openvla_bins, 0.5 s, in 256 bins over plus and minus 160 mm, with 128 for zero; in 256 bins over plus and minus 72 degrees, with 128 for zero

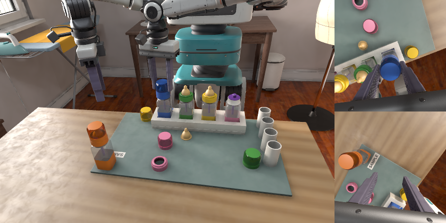R -218 -64 747, 8 83 56, -19 -54 82, 64. L -17 -92 831, 7 83 55, -90 -19 39, 50. Base. Camera 558, -7 -83 -56

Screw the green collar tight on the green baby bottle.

128 128 128 128 128 128 128 128 132 130 128 128 128 126 128 128 128
